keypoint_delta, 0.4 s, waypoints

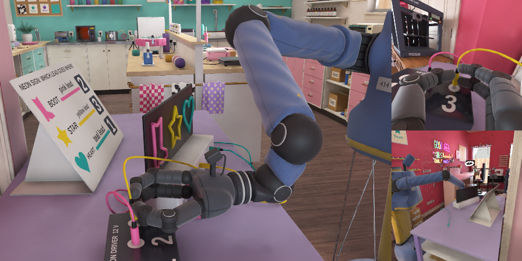R -110 299 551, -96 0 -30, -30 -8 95, 3, tips 0 -14 159, 15 10 161, -15 12 161. Base. Camera 391, 0 30 95, 100 1 0

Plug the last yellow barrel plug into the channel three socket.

R500512500499500504502500496t500505497i500496498m500496498
